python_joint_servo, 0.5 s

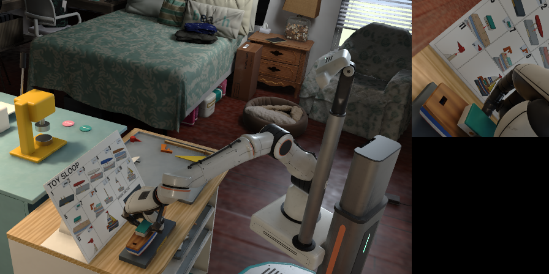R joints -84 41 59 -68 94 34, 266 667 86, 9 -30 -95, 92 39 -3, 16, tips 24 40 154, 24 92 157, 9 64 89, -14 61 79, -31 60 72. Torso joints 405. Base. Camera -617 1375 1070, 59 -65 -48, -70 -71 9
arm.servo_j([-1.470, 0.715, 1.025, -1.185, 1.646, 0.592])
arm.gripper.move(0.016)
arm.move_thumb(0.024, 0.040, 0.154)
arm.move_index(0.024, 0.092, 0.157)
arm.move_middle(0.009, 0.064, 0.089)
arm.move_ring(-0.014, 0.061, 0.079)
arm.move_little(-0.031, 0.060, 0.072)
torso.move(0.405)
base.move(0.000, 0.000, 0.000)

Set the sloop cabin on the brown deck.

arm.servo_j([-1.477, 0.672, 1.117, -1.175, 1.552, 0.688])
arm.gripper.move(0.002)
arm.move_thumb(0.025, 0.045, 0.152)
arm.move_index(0.025, 0.086, 0.155)
arm.move_ring(-0.014, 0.062, 0.079)
arm.move_little(-0.030, 0.060, 0.072)
